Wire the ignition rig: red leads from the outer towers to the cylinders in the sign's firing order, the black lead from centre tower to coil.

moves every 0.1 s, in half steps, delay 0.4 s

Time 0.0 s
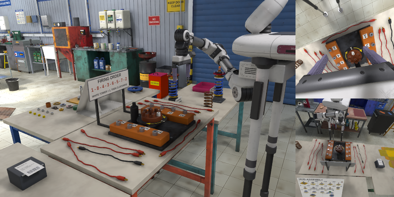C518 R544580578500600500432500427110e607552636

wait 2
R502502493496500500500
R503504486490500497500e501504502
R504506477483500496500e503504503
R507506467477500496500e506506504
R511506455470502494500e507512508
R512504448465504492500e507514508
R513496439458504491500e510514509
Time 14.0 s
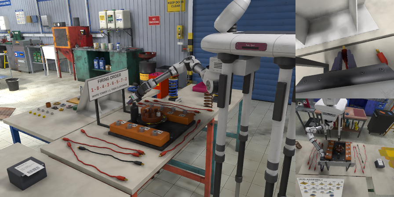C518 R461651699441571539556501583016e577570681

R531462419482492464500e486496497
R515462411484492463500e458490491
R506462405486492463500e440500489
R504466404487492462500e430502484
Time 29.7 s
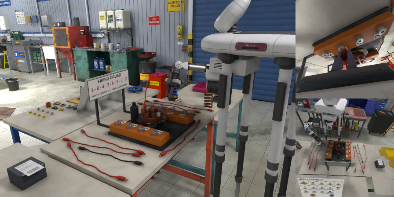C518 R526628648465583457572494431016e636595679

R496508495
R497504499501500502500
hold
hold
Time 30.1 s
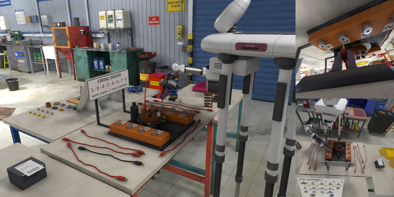C518 R519630644459579454574500433016e631601681

hold
hold
R501510497e504500499
R503520497497500499500e507508497
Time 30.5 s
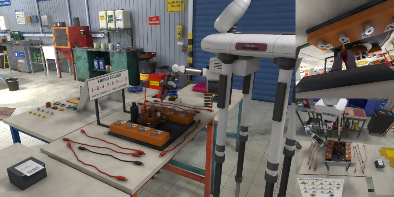C518 R519630644459579454574500433016e632602681

R503526497e503512497
R502524499e501512497
R500518500e504508499
R500514500e502502499
R500514500e502504499
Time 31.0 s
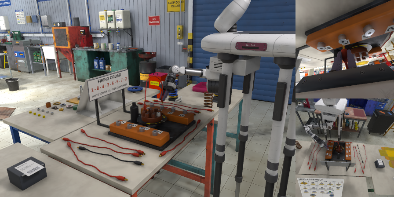C518 R519634643459578453574499433016e632603680

R500512500
R500510500
hold
hold
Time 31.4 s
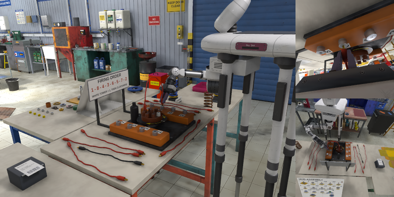C518 R519637643459578453574499433016e633604680

hold
R503510501
R502518499
R500520500503500497500
R500520500505498496500
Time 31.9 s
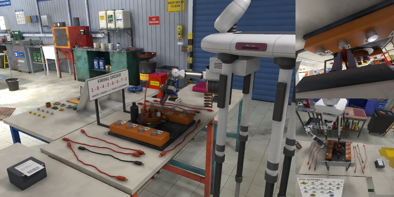C518 R519638643458578453574499433016e633605680

R500516500503498497500
R501512502500500500500
hold
hold
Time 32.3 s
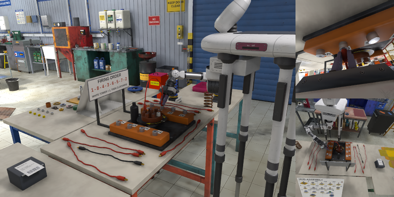C518 R519640643459579454575500433016e632606680

R500506500
R500500500
R500498500
hold
hold
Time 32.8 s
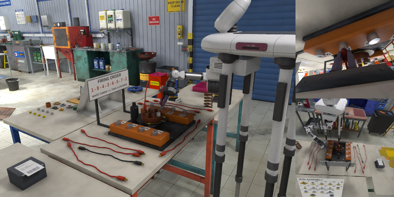C518 R519640643458578453575500433016e633607680

hold
R503500501500500500512
hold
hold
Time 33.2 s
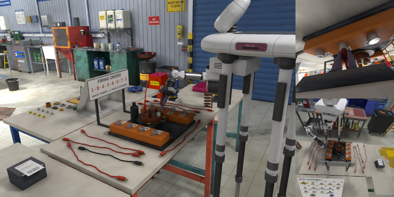C518 R519640643459579454575500433016e632606680

R500502500
hold
hold
hold
R514484514
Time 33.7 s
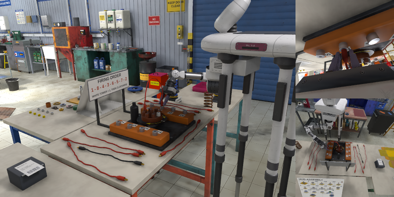C518 R519640643459579454575500433028e633607680

R526470524499500498500e521482492
R536460516499508485500e520454497
R539458496500514472500e508428503
R537460462502518467500
R529466431505522468500
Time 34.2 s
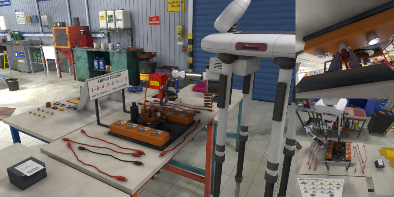C518 R521638645459579454575500433028e635605679

R519474409507522469500e461404509
R508480398507522469500e435394510
R495486393506520470500e405396509
R482490393506520470500e376408507
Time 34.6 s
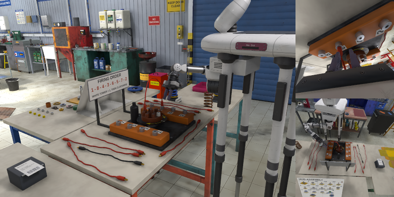C518 R529630641470586459565487425028e634589680

R469496396506520470500e347442508
R459500398504518471500e327478502
R451504401504518471500e321498492
R448506404504518471500e322514477
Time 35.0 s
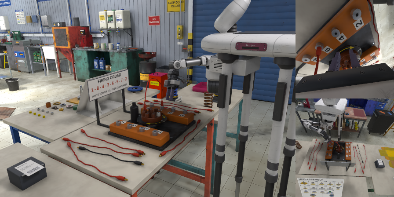C518 R530626620484593468549479415028e615567681

R448510404504516471500e333508457
R448514404502516471500e350498438
R450516404504516471500e360512432
R452516403504516471500e368534429
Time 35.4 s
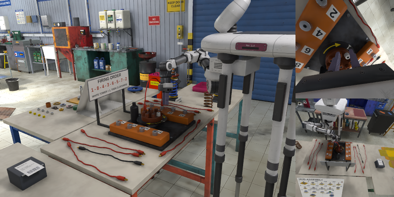C518 R521626599501596473531474409028e577564680

R456520401504516471500
R459522400504516473500
R461522399503516475500
R460522397503516475500e417526401
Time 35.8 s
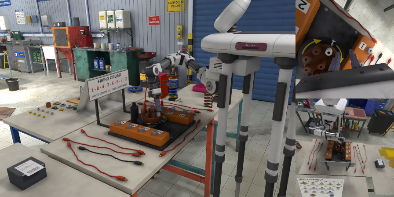C518 R510629579520595475514472405028e546568666

R461522399503514473500e426528398
R459522400503514473500e436530396
R457520399503516475500
R457518399503516475500
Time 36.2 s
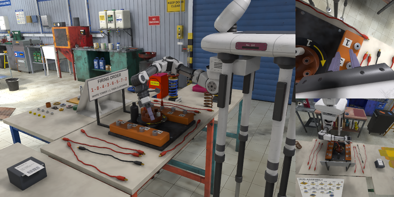C518 R501634557536590475497474404028e526573646

R457520399503514475500
R456522401503514475500e469546375
R458526403504514473500e479550362
R461532406504516471500e492556357
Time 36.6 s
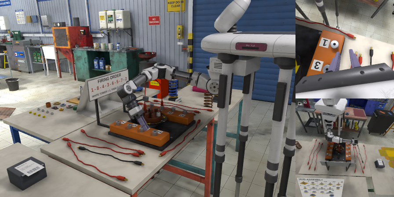C518 R492638536550582473482479404028e513581623

R474542422505514474500
R487542445507510478500
R498534467506506483500
R502528482505504490500
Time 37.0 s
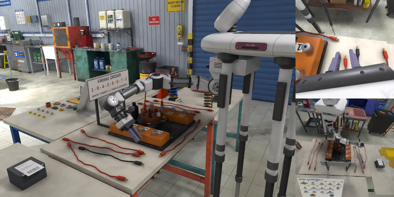C518 R483643515563571470469488406028e508593593

R502518495502504495500
R502510499501502497500
R500504500
R501502497
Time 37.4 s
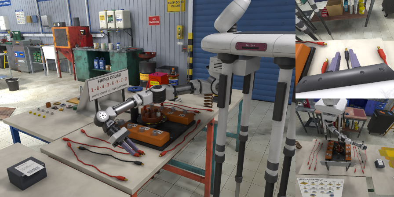C518 R481651504572562469461498408028e511602575

hold
hold
hold
R503514501500506500500
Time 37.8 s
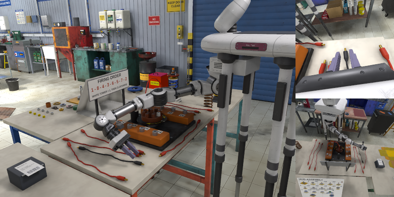C518 R482653503572561469460500408028e512603574

R507528502500510500500
R509534501
R509532496
R509526495
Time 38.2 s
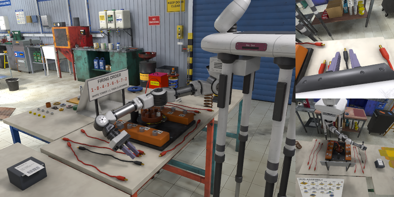C518 R482655503572562467459500409028e511603576

R507518495
R506512498
R504510499
hold
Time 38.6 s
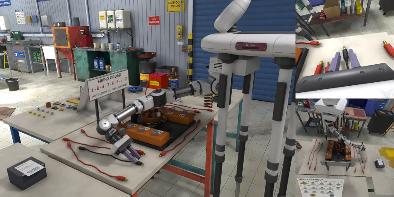C518 R484661503571562465456500410028e511606579

hold
R500498500502502499472
hold
R498500501500500500500
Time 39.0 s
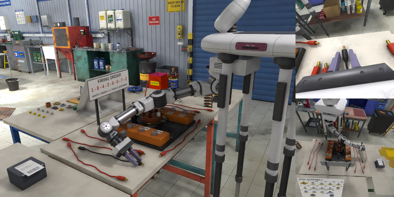C518 R485663503571561465456500410028e511608579

hold
hold
hold
hold
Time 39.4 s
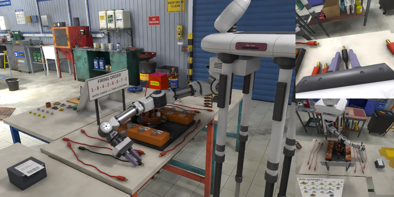C518 R484663503571562465456500410026e511607579

hold
R503478501499498503500
R501452504497498508500
R502430516497494520500
R505422530497490531500
R506426545498486535500
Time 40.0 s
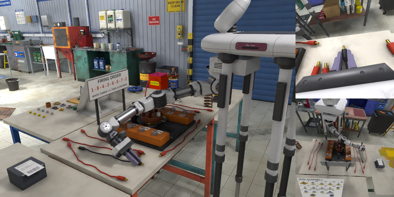C518 R485663503571562465456500410016e511607580

R509440557500484534500
R513450566502482533500
R515458573505482535500e516430586
R518462579502482533500e523430588
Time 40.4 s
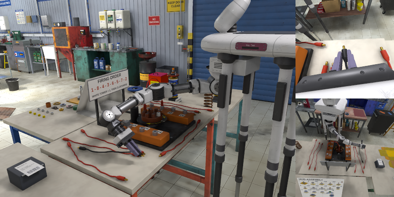C518 R485648507561572468462491408016e508594596

R519466583500482532500e529442592
R519470587498482533500e537450597
R519472587496480534500
R519476589495480532500
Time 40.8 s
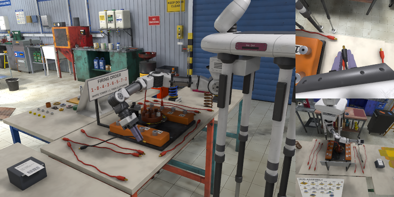C518 R488638522544586476477485404016e511579615

R519478589494480530500
R519482587493480531500e565480597
R518486585493480531500e573484594
R518490585495480532500e575496589
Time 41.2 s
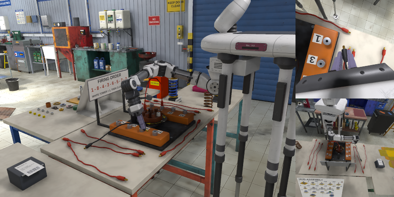C518 R491632538527594478493479402016e518572631

R515492584495480532500e581504587
R515490584495480532500e587510582
R516486586495480532500e597518580
R519482587495480532500e609522576
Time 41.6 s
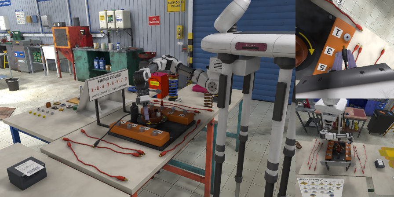C518 R496628558506597475515474405016e536568656

R519476589495480532500
R520470591497480531500
R519466589495480532500
R516470582496480534500e619554538
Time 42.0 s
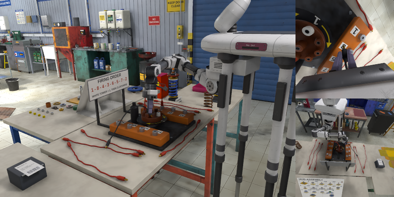C518 R499625577487595471536477409016e557571674

R511476568498482533500e604558526
R500490545501486530500e570554514
R492504523500488523500e539546506
R487512505502492516500e517530504
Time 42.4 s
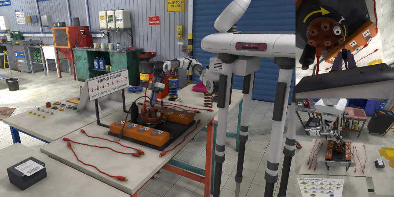C518 R503619595469588464553484417016e583582685

R488514496502496512500e503518501
R492510495501498508500e500510500
R494506496500498504500
hold
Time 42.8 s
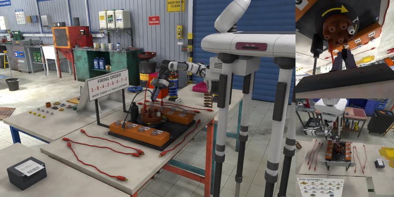C518 R503617604457580459564496423016e594591687

R497502499
hold
hold
hold
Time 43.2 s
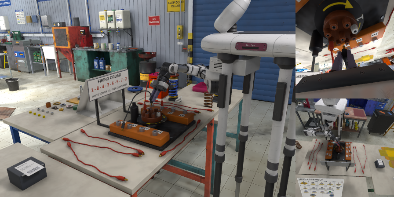C518 R502619603453578459565500424016e593593687

R500510500
R500520500
R500524500
R500524500502500499500
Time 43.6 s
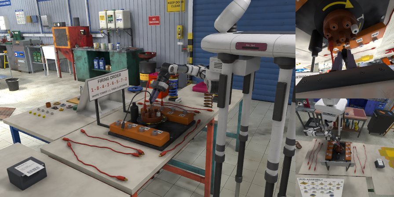C518 R501619603453579459565500424016e593593687

R500520500
R500514500
R500512500
R500512500
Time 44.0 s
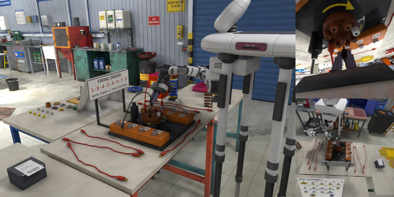C518 R501623603453579459565500424016e593595687

hold
hold
R500504500500500500500
hold
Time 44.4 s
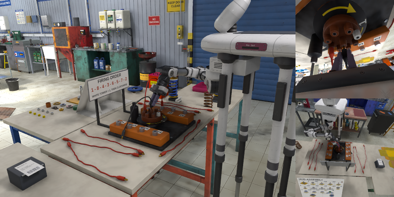C518 R501626602453579460565500424016e593597687

R500506500
R500512500
R500518500e499500498
R500520500501500497500
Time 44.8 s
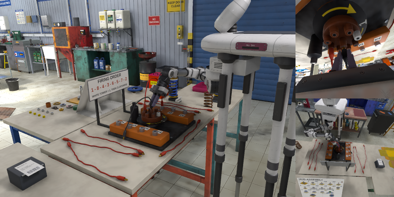C518 R501627602453579460565500424016e594597687

R500522500505500496500
R500520500503500497500
R500514500499500498500
R500514500499500498500
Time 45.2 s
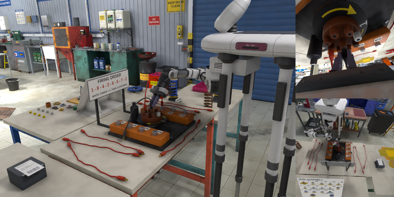C518 R501628602453578459565500424016e594598687

hold
hold
R500506500
R500498500501500497500
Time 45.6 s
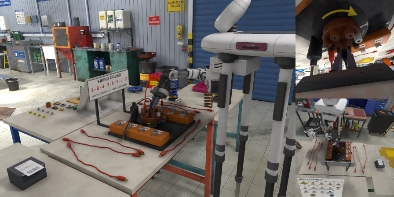C518 R501629602453578459565500424016e595599687

R500496500
hold
hold
R500502500500500500500
